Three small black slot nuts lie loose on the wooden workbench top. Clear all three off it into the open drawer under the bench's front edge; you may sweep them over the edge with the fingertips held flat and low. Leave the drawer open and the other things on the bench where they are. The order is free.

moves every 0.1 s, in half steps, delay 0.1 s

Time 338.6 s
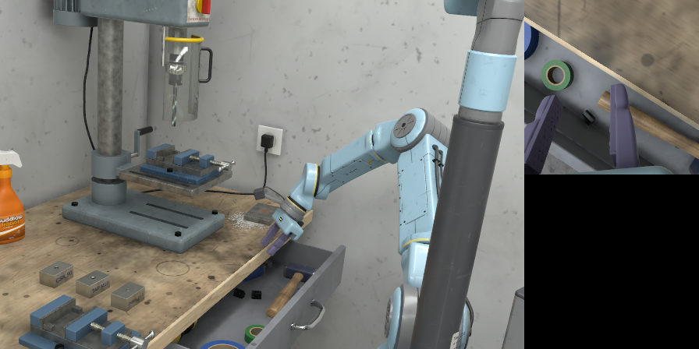C517 R518648586445582484472499596059e590562541

R562420472
R558422474e538448444
R541442479e529462456
R527464486e516478473
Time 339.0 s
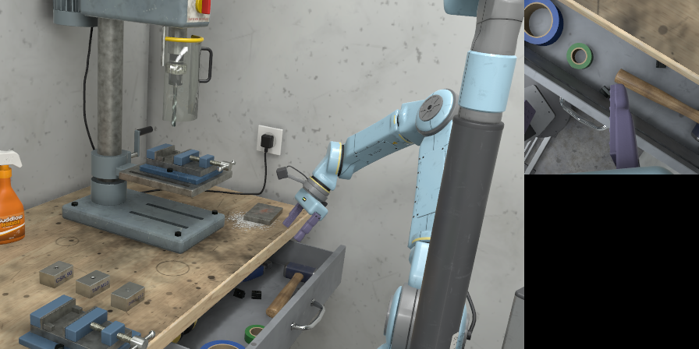C517 R530632581445582485472499596072e598551529

R512484495e507490488
Re502498496
hold
hold
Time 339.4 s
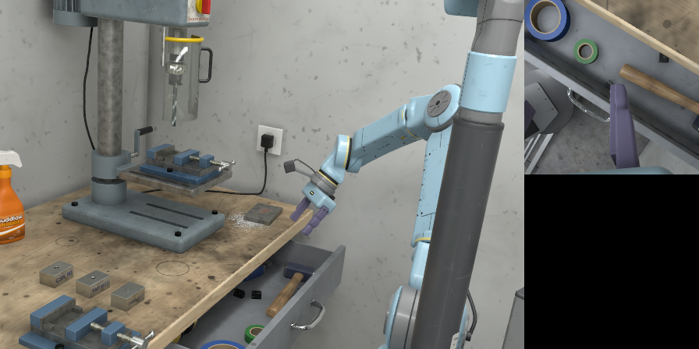C517 R532630580445582484472499596072e598549528

hold
hold
hold
hold
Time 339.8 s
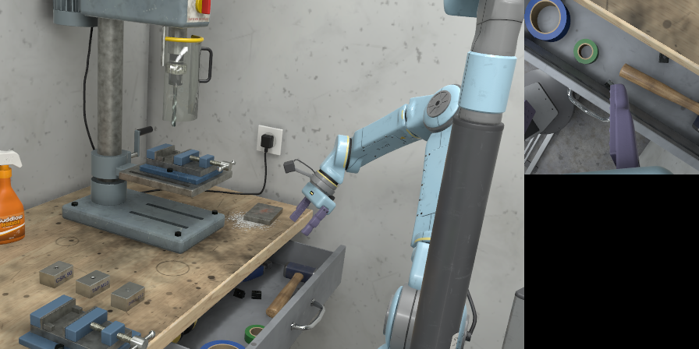C517 R532630580445582484472499596072e598550528

hold
hold
hold
hold
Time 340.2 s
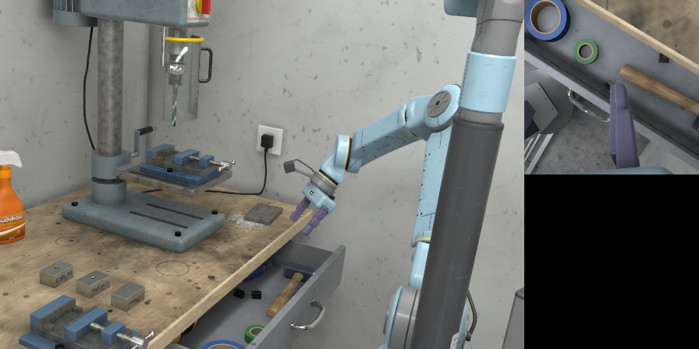C517 R532630580445582484472499596072e598550528

done
